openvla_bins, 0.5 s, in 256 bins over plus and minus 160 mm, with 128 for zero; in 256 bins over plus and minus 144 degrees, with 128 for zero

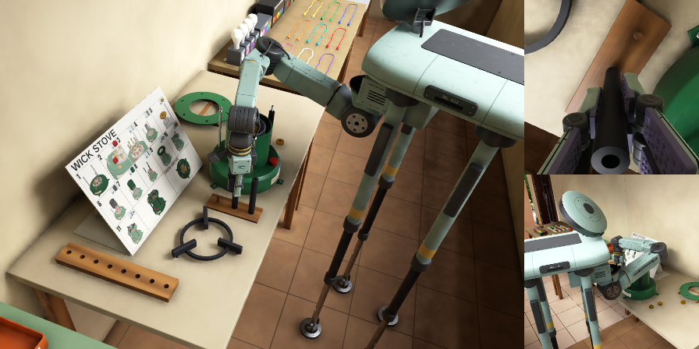R -76 40 1237, -10 74 67, -21 -67 71, 17. Base. Camera 959, 10 -73 -67

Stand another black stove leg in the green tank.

129 120 121 128 128 128 1 128 128 128
